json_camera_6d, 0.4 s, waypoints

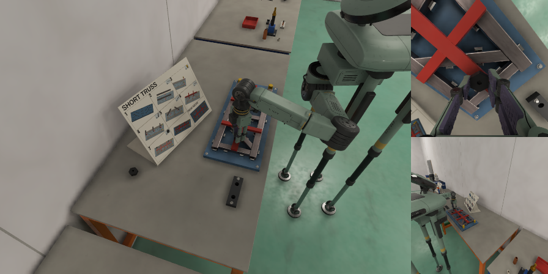R 142 -9 1119, 0 65 76, 43 68 -59, 32. Base. Camera 919, 0 -65 -76
{"arm": {"position": [0.142, -0.009, 1.119], "rotation": [0.902, -0.329, 0.280, 0.432, 0.681, -0.591], "gripper": 0.032}, "base": [0.000, 0.000, 0.000]}

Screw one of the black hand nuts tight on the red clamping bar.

{"arm": {"position": [0.142, -0.009, 1.119], "rotation": [1.000, 0.012, -0.015, -0.019, 0.756, -0.654], "gripper": 0.044}, "base": [0.000, 0.000, 0.000]}
